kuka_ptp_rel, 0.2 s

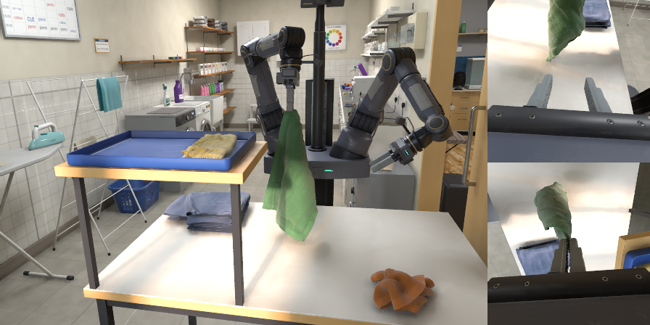R joints -20 33 17 62 -32 89 -55, 528 -62 1246, 17 0 -99, 99 0 17, 3. L joints 1 41 -31 85 51 84 -136, 502 213 1051, 1 -82 -57, -100 -1 0, 48. Torso joints 589. Base. Camera 1798 93 1415, -94 -23 -27, -23 97 -3

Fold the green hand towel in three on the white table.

R: PTP_REL {A1 -0.26, A2 -0.23, A3 -0.56, A4 0.02, A5 0.32, A6 -0.23, A7 2.91}
R: GRIP(4.1)
L: PTP_REL {A1 -0.34, A2 -0.40, A3 0.01, A4 0.85, A5 0.26, A6 -0.72, A7 0.14}
